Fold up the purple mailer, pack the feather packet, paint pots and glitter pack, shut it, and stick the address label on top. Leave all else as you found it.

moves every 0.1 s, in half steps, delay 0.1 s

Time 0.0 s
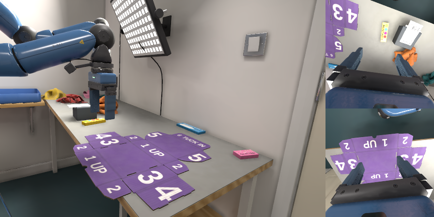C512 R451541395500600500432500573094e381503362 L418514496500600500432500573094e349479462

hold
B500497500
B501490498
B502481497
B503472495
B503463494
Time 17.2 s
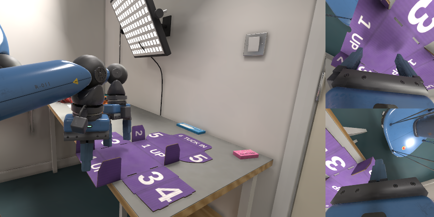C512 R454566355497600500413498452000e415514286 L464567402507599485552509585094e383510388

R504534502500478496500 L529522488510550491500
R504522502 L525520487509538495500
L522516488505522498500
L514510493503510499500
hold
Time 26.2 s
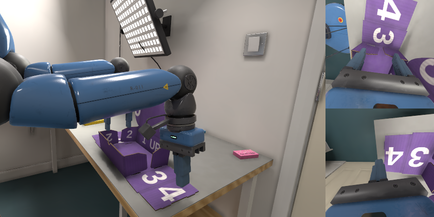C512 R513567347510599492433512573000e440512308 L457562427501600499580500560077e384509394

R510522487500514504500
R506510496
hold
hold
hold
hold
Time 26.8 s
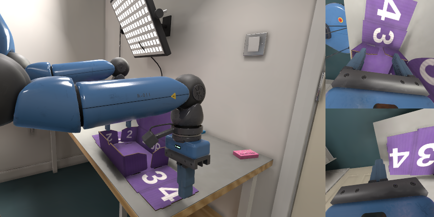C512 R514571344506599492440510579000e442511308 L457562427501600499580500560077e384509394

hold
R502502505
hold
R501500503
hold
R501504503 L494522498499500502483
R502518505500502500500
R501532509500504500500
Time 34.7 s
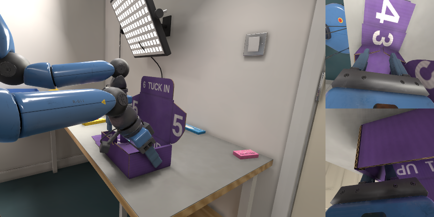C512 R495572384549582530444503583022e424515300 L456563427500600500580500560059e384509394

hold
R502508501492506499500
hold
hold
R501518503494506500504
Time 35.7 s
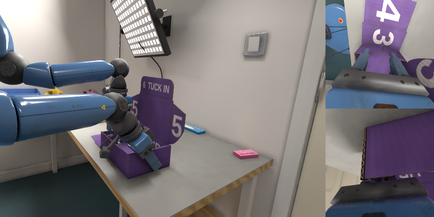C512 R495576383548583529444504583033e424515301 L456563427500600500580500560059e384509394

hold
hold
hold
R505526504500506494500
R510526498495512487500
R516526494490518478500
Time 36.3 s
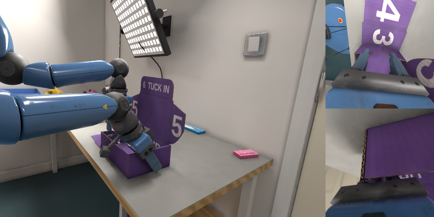C512 R495576383548583527445505583033e425515302 L456563427500600500580499560059e384509394

R513526495492514482500
hold
hold
R502526505503504497500 L486488514499490502500
R499522508506500502500 L475464529500480500460
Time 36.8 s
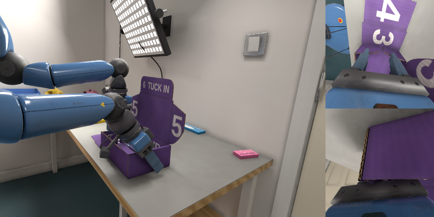C512 R497576382554581520449513585033e425515303 L456563427501600500580499560059e384509394

R498516510507498503500 L474470541503464499460
R498512510507496503467 L469494548504448500460
R499512508506498500500 L469508550504440500500
L469510550504440500500
L469510550504440502460
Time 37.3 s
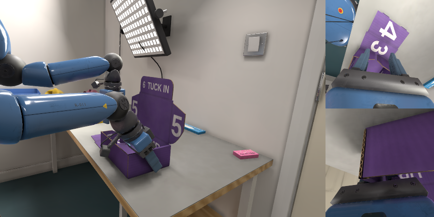C512 R495576384548583527445505583027e424515302 L448558437501600503551498586048e380510396

R502512501 L469510548504440500466
L471510549504440500500
L470512551504440500500
L471518549506442500500
L475526546506442500500
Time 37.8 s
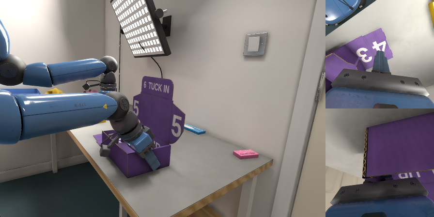C512 R495576384547583529444503583014e424515301 L439560451498600506495494600000e378510399

L481534542504440500500
L484538539504442500500
L487538531502458501500
L490532524502478501500
L496518514502490501500
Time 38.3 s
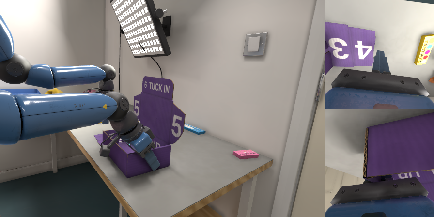C512 R495576384547583529444503583014e424515301 L433570462494600508445490583000e378509403

L500506504
hold
hold
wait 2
L504502502
hold
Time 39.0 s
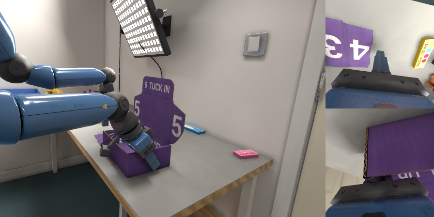C512 R495576384547583529445503583014e424515301 L433571463494599508443490582000e379508404

L502502501
hold
hold
L508518501
L513534499500502500500
L516538498
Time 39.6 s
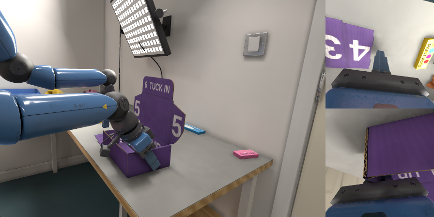C512 R495576384547583529445503583014e424515301 L434574463494599508443490582000e379508404

L516534498501502498500
L516520494
L514508488
L509506489
L505504493
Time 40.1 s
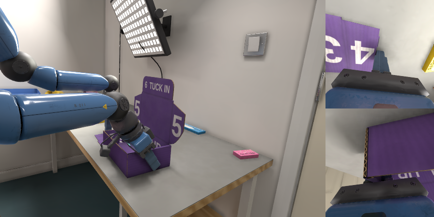C512 R495576384547583529445503583014e424515302 L437579462494599509444489582000e381507405

L503496497
L503488497
L503480497
L504478495
L505480493
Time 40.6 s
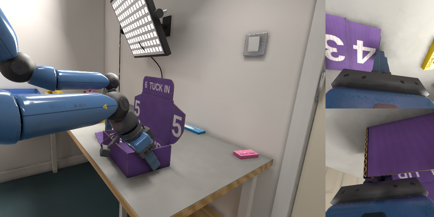C512 R495576384547583529445503583013e424515301 L437575461494599509444489582000e381508404

L505484493
L500504500
L497524507
L494530508
L497526507
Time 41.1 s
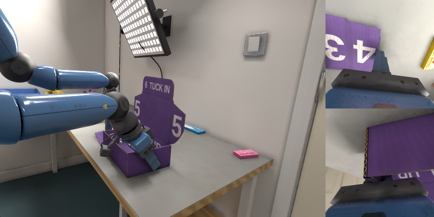C512 R495576384547583529445503583013e424515301 L437577461495599509444490582000e381508404

L502516501
L507504494498500499500
L506492492486500492500
L505482493476500484500
L506476492471500481500
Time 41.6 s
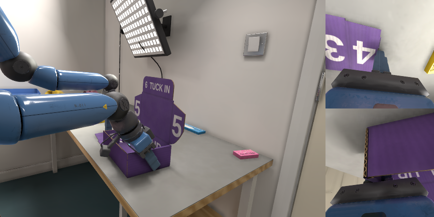C512 R495576384547583529445503583013e424515301 L437578461499600502444497583000e381507405

L509476489469500481500
L511478485470500479500
L513480484470500479500
L515482480467500480500
L516482478467500480500
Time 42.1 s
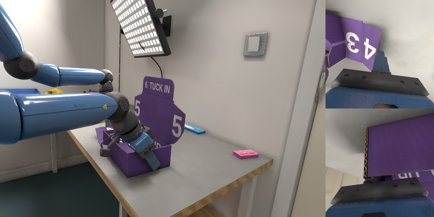C512 R495576384547583529445503583013e424515301 L439571459517595475447530579000e379506411

L520486472470500479500
L521490470472500480540
L513494479481500488540
L507498494493500495540
L503500499498500499540
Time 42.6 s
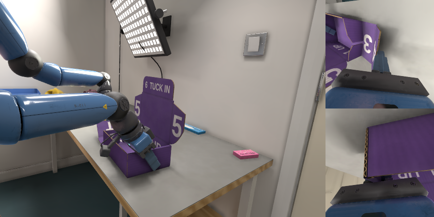C512 R495576384547583529445503583013e424515301 L443568453531584455453555570004e379504416

L502500501500500500540
L503502499500500500534
hold
hold
hold
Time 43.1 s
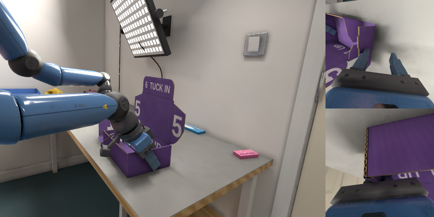C512 R495576384547583529445503583013e424515301 L443568453531584455453555569059e379504416

hold
L516494478496500498500
L531486457492500494500
L537482448490500494500
L537484448490500494500
L537488448492500494500
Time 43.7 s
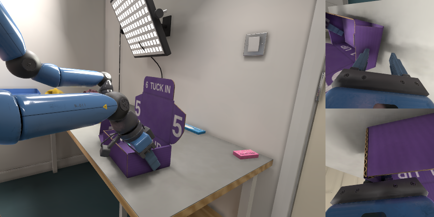C512 R495576384547583529445503583013e424515301 L449565444534580450455561566060e379506411

L536492450493500497500
L535496452
L535500452498500499500
L535510452
L532520455502500501516
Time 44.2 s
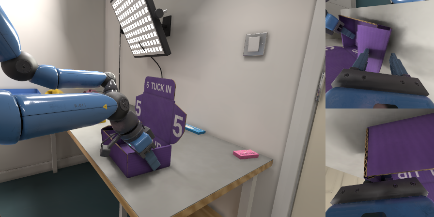C512 R495576384547583529445503583013e424515301 L457563431536577447457564563060e380507407

L526520470514500502500
L520516484528500505514
L516514492534498506500
L515514495536498506493
L510516502535496504500
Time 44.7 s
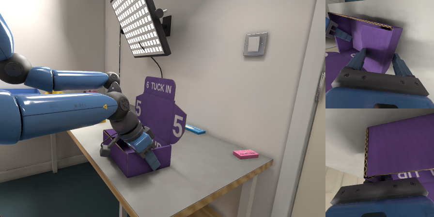C512 R495576384547583529445503583013e424515301 L464567423534587464454548575076e379510398

L507516505535496504485
L506518507535494504500
L508518506533494503490
L505518509533494499500
L507518509533492494490
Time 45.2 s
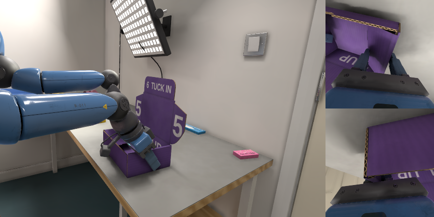C512 R495576384547583529445503583013e424515302 L465571425531595494449522584053e376512392

L503518514532492491493
L502516516531492489490
L500512522530490486490
L496504524528492485500
L495500522520494489500
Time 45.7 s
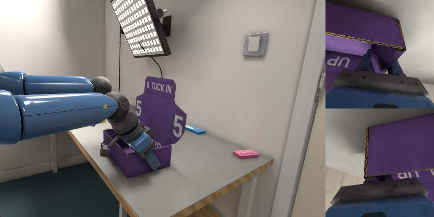C512 R495576384547583529445503584013e424515301 L465574429539587529443499582042e367514385

L495498517512496492500
L496500516
hold
hold
R502500501500500500500 L502500501500500500500
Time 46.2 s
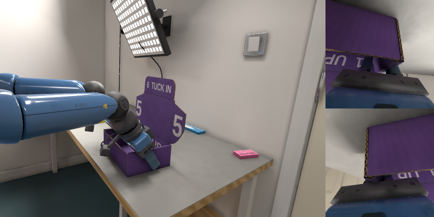C512 R495576385548583528445503584013e425515302 L464573431544583535441496581036e364514384

hold
hold
hold
hold
L496502505501498503466
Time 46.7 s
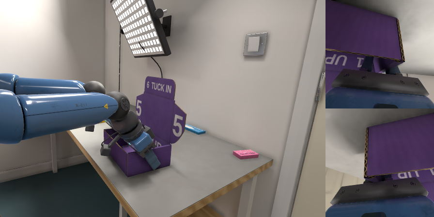C512 R495576385547583529445502584013e424515302 L465573431544583535441497581034e364515384

L494502508503498503500
L494502508
hold
hold
hold
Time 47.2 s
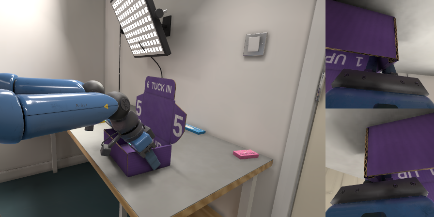C512 R495576385547583529445502584013e425515302 L464573432545582534442498581016e363515384

hold
hold
L500516500502496505495
L500530500
L499542502502494505500
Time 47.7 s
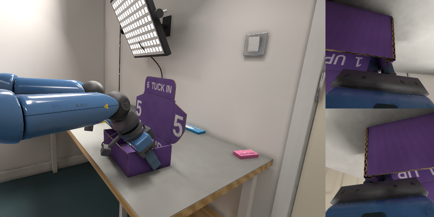C512 R495576385547584529445502584013e425515302 L464573432545582535443497582014e363515384

R498500504499500497520 L499552502502494505519
R500502504 L497550501
hold
hold
hold
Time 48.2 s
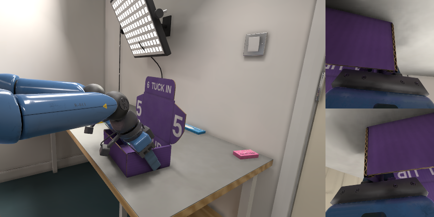C512 R495575385547583529446502584033e425515302 L463576432542584534443495582034e365514384

hold
hold
hold
L504528506506494496500
L499528513515488500500
L497528518523484501500
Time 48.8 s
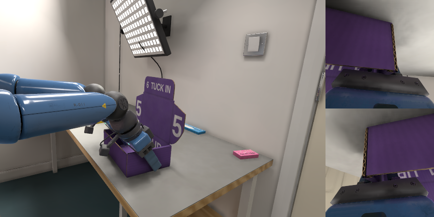C512 R495575385548583528445503584033e425515302 L463576432542584535442495581034e365514384

L498528514518486499500
L501530509510492498500
hold
hold
R509472499496506498503 L513486501494506493503
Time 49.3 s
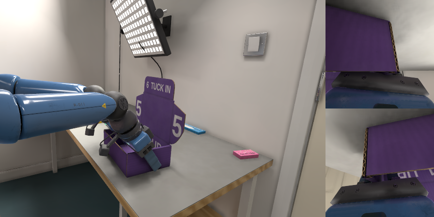C512 R495575385548583528445503584033e425515302 L462576434538581544438487577034e366514384

R514440497495510496500 L520444498486516492500
R510416496496508498500 L516410502493518497500
R504410484498504506527 L496410498502520505467
R508430454501504513500 L472432499508532512500
R514462424502506520500 L451460503509544519500
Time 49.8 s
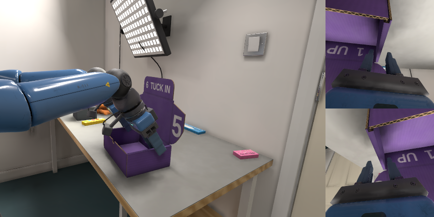C512 R497559383549584523450505586049e425515302 L465560433543584533450492586037e365514385

R519484408501508524500 L442482510510548522500
R522494405498506525500 L438496518510548524500
R522498405498506525500 L440500529510548524500
R520498404499508523500 L445498538510548524500
R521496403500506520500 L449498544509548525500
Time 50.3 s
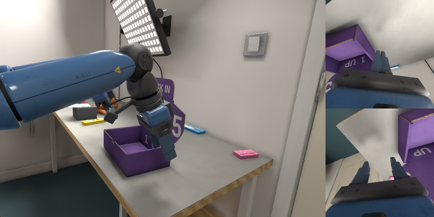C512 R502553356528593522456492589060e423515297 L448554439537590522499477597000e360515384

R520496404499504517500 L450496548510548524500
R516498424498504510500 L451494551509544521500
R513500447 L450494553508538518500
R507500473 L457496547506522511500
R503500493500500500500 L467498538
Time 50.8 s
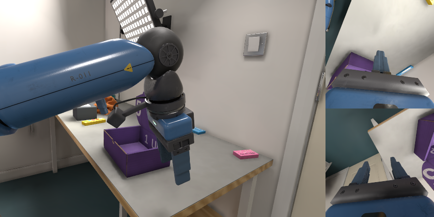C512 R507552336519596521460488591060e423515296 L434553452527595516542473587000e362514389

L481498520
hold
L500500500
hold
hold
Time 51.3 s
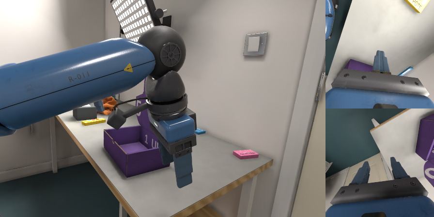C512 R507552336519596521460488591060e423515296 L431553456526595517543473586000e362514389

hold
R499498497
L498498499
hold
hold
hold
